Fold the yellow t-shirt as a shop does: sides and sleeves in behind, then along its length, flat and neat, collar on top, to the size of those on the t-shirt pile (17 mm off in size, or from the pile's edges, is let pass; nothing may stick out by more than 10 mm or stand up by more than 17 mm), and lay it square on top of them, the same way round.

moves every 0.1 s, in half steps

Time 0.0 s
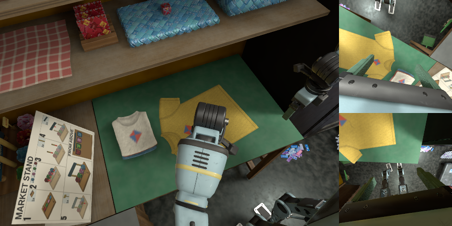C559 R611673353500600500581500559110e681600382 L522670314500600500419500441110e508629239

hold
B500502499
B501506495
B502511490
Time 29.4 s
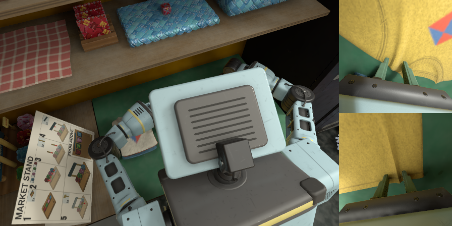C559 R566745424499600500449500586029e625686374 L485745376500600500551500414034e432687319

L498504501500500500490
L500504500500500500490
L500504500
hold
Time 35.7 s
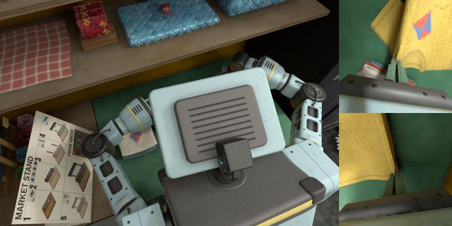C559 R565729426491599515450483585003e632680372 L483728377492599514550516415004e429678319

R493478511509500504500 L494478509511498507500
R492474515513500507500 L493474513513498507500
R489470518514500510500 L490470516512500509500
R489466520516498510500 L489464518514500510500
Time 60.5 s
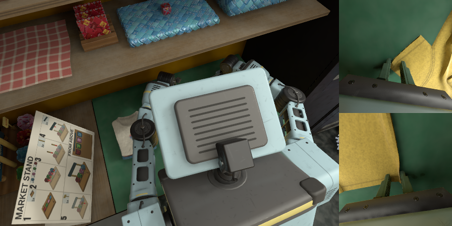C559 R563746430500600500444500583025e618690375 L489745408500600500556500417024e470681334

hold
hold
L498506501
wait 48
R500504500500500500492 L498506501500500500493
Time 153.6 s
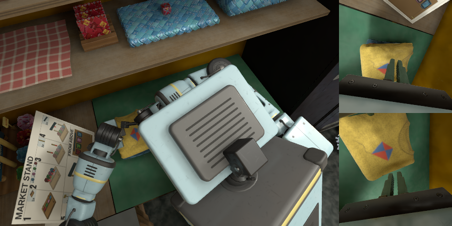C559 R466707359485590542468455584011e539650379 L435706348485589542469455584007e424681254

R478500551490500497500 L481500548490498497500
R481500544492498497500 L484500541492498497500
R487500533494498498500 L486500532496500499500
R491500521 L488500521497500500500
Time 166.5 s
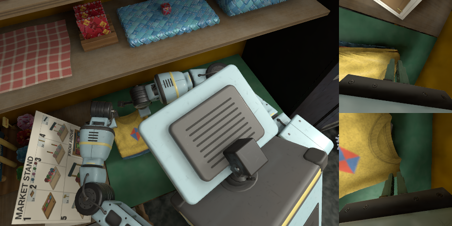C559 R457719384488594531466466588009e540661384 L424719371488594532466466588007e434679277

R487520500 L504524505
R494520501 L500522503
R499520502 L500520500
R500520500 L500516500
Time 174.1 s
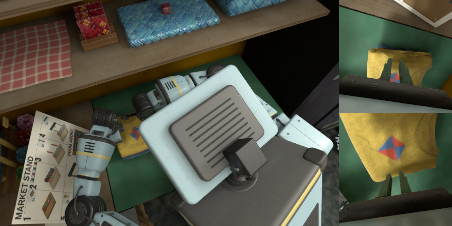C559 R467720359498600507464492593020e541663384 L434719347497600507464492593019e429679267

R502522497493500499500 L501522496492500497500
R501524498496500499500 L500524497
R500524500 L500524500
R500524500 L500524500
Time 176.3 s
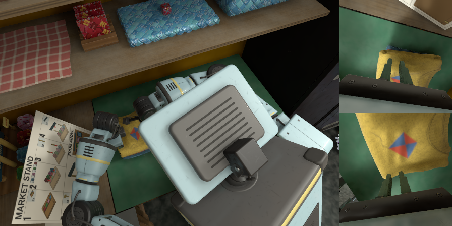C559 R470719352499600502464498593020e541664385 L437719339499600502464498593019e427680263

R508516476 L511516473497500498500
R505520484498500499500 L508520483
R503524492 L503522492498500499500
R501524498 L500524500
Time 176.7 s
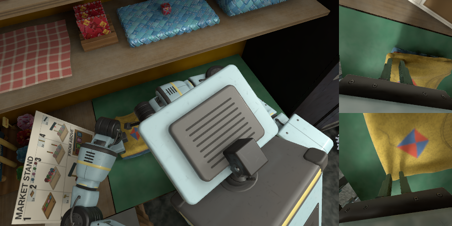C559 R472723348500600500464500593020e540667384 L439723335500600500464500593019e426682260

R500520503 L499522504
R499518504 L499518504
R498514503 L498512503
R499508502 L499508502
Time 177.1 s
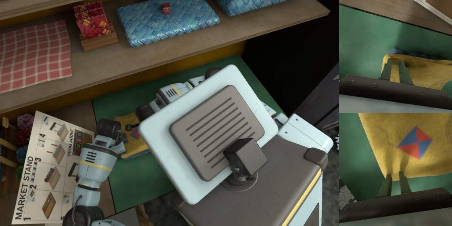C559 R471727348500600500464500593020e540669384 L439726336500600500464500593019e427684260

R500504500 L500504503
hold
hold
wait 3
R499498502 L500498500
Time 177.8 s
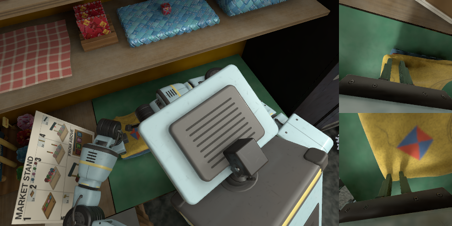C559 R471727348500600500464500593020e540669384 L439727336500600500464500593019e427684261

R499492502 L500492500
R500484500 L499484502
R500476500e504480501 L499474502502500501500
R500466503 L498466503503500502500
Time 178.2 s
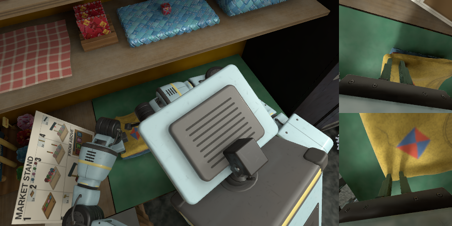C559 R471724348500600500464500593020e541667384 L439723337500600501464499593019e427682261

R502460504 L494462505506500502500
R505458506 L486462512508500503500
R507458511502500501500 L477462520509500505500
R509462515503500502500 L472472526512500504500
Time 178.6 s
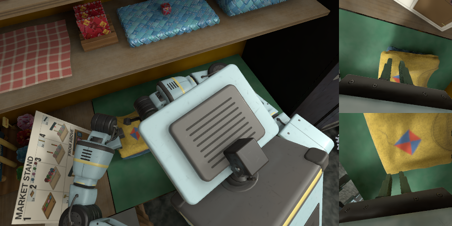C559 R472715350500600501464499593020e542662385 L436715339497600506464493593019e427678261

R511468516506500502500 L470482530512500504500
R511476516506500502500 L468490528509500505500
R509480517506500502500 L470494525509500505500
R507488513504500501500 L478496518508500503500
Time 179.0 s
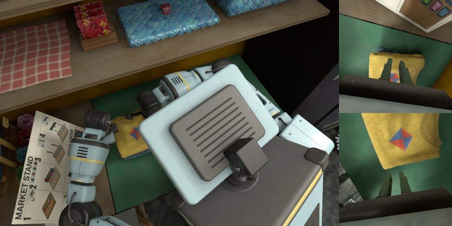C559 R475709354498600505464494593020e545658387 L429712345495599514464485592019e427677263

R505494506 L486498512
L494500505502500501500
R499498502
hold
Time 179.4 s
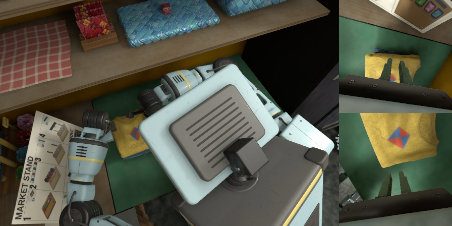C559 R475708355498600506464494593020e546658387 L427712347494599516465483592019e427677263

hold
L496502505503500500496
L491504511504500501500
L483506519506500502496
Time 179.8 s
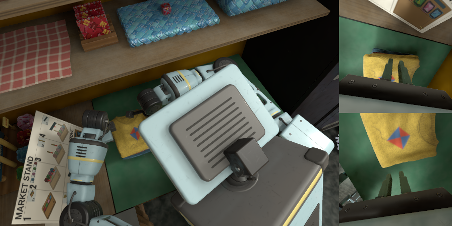C559 R475708355498600506464494593020e546658387 L426712348493598517465481592015e427677263

L475508526508500503500
L470512532509500505497
L469516534511500506500
L472520534510500503500
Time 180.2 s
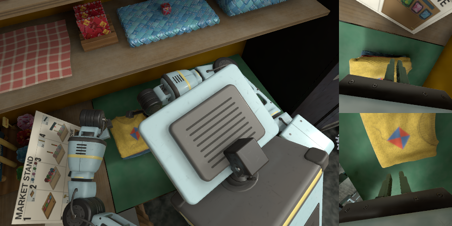C559 R475708355498600506464494593020e546658387 L420715355490597524465474590008e429678266

L476522532510500503500
L478526528509500505500
L479532527508500503500
L483534525506500502500
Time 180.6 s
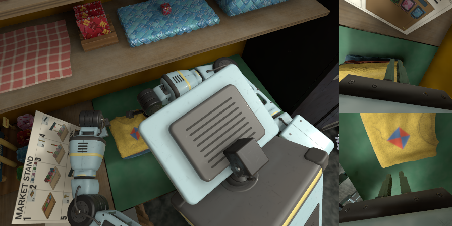C559 R475708355498600506464494593020e546658387 L415721361489595530466468588008e430681269

L487534520
L492532514502500501500
L495530509
L501528506502500501500
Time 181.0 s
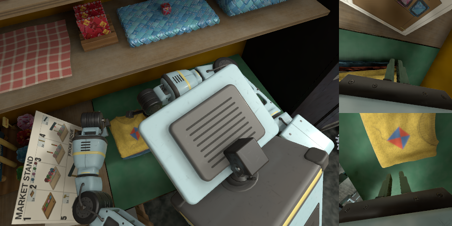C559 R475708355498600506464494593020e546658387 L413728365488594531466466588008e432684271

L502526504
L505518504
L508508503
L511504506
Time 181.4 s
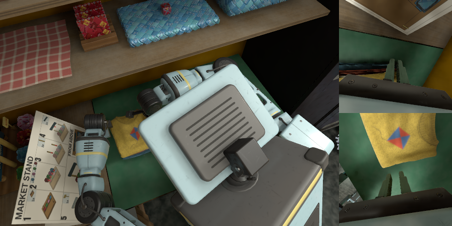C559 R475708355498600506464494593020e546658387 L414732366488594532466466588008e433686272

L514502505
L514498505
L512494504
L512492504
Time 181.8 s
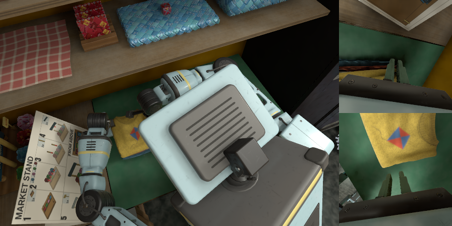C559 R475708355498600506464494593020e546658387 L417732367488594532466466588008e433686273

L509492505
L508492503
L508494503
L506494502
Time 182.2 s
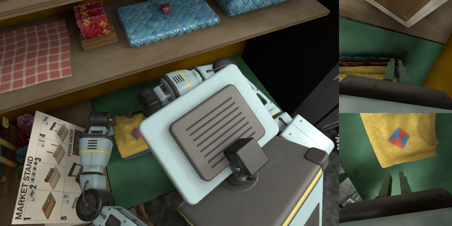C559 R475708355498600506464494593020e546658387 L419730367488594532466466588008e433686273

L503496502
L502498501
hold
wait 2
L498500499500500500540
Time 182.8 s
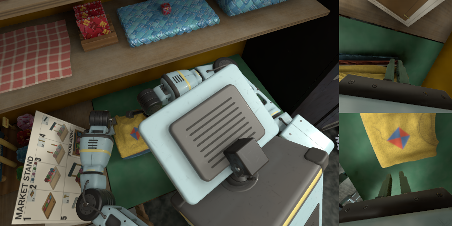C559 R475708355498600506464494593020e546658387 L419730368488594532466466588008e433686273

L496500499500500500540
L492500497500500500540
L488498496500500500540
L483494492500500500540
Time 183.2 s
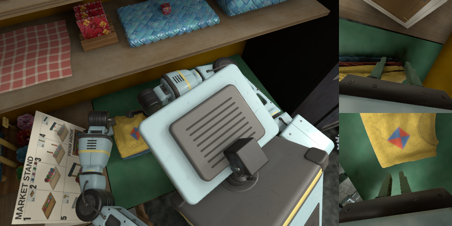C559 R475708355498600506464494593020e546658387 L418729367488594532466466588056e433685273

L482488491500500500540
L486480489500500500539
L491474488
L498464483496500499500
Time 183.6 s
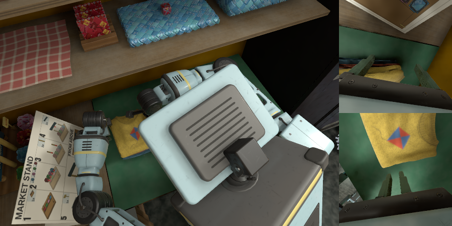C559 R475708355498600506464494593020e546658387 L415725365488594532466466588110e432684271

L503456480494500498500
L508456476494500498500
L512462471492500497500
L517462468492500497500
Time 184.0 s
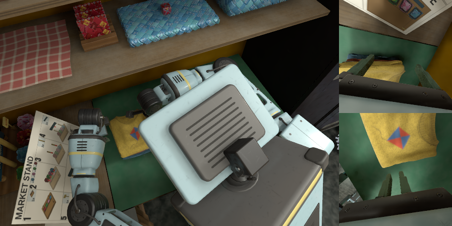C559 R475708355498600506464494593020e546658387 L416716360489596527466470589109e430679269

L520464465491500495500
L521470466491500495500
L520476470491500495500
L516486477492500497500
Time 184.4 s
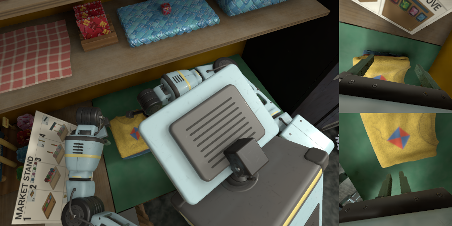C559 R475708355498600506464494593020e546658387 L421709352492597521465477591109e428676266

L508492486496500499500
L505496494
hold
L500500500
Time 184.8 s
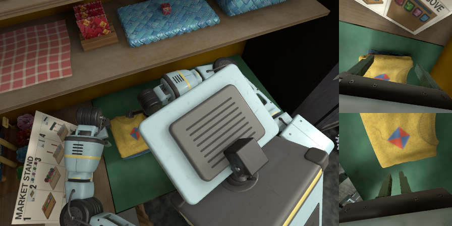C559 R475708355498600506464494593020e546658387 L422708350492598520465479591109e428675265

hold
L499500502500500500496
L501500506
L503502510500500500496
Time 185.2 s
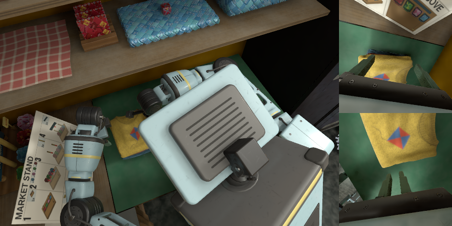C559 R475708355498600506464494593020e546658387 L422708351492598520465479591101e428675265

L504504518502500501500
L503506525504500501496
L503508532506500502500
L505512536506500502496
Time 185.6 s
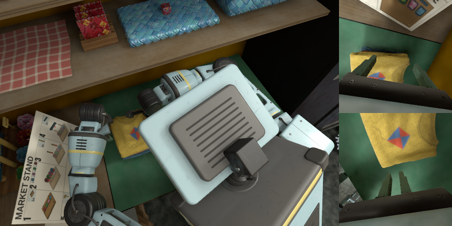C559 R475708355498600506464494593020e546658387 L423710357491597523465476591093e430676269

L507514536506500502500
L507516536506500502496
L507518533506500502500
L507520531503500502496
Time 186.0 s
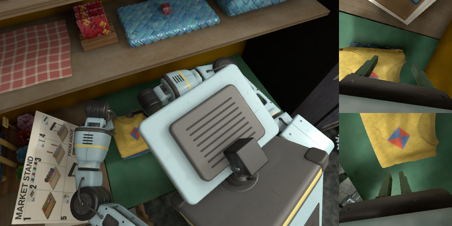C559 R475708355498600506464494593020e546658387 L424713365490596526466472590085e432677274

L508522529503500502500
L508524529504500501496
L504526521
L503524512502500501496
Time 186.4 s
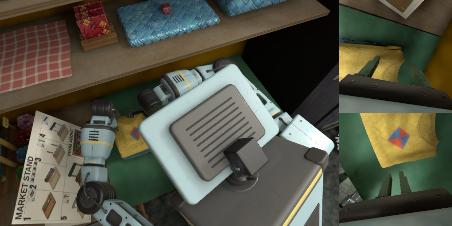C559 R475708355498600506464494593020e546658387 L426719370489595528466470589077e435680278

L502524507
L503526502502500501496
L502524501
L500520500500500500496
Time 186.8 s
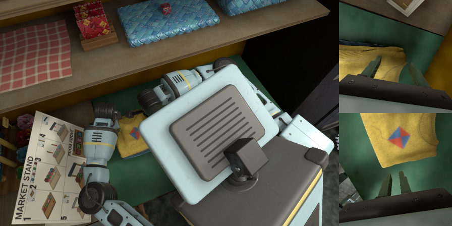C559 R475708355498600506464494593020e546658387 L426724370489595529466469589069e436682278

L498516499
L497516500500500500496
L494516501
L493514499500500500496
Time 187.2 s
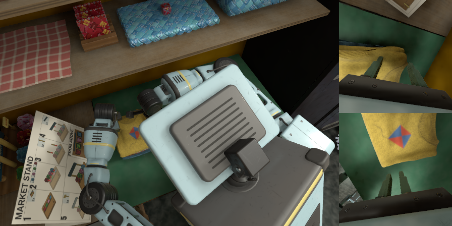C559 R475708354498600506464494593020e546658387 L426725370489595528466470589061e436683278

R499502502 L490514500
L490512500502500501496
L490512500
L492510501502500501496
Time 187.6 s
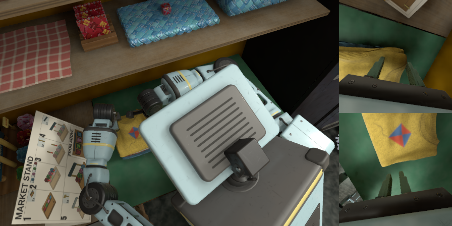C559 R475708354498600506464494593020e546658387 L425725370490595528466470589053e436683278

hold
L494510501502500501496
hold
L496508502502500501496
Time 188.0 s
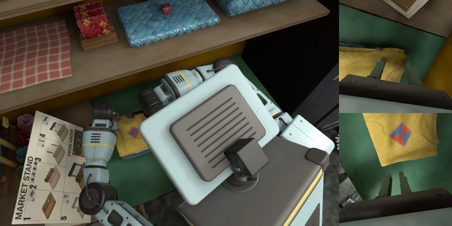C559 R475708354498600506464494593020e546658387 L425725370490595528466470589046e436683278

hold
L496508502500500503496
hold
L496506502502500501496
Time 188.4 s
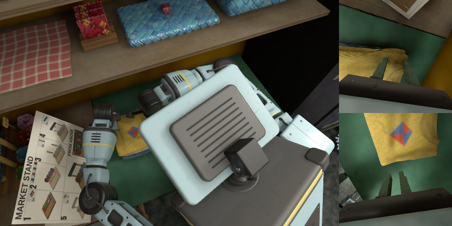C559 R475708355498600506464494593020e546658387 L425725370489595528466470589038e436683278

hold
L497506500502500501496
hold
L499506502502500501496
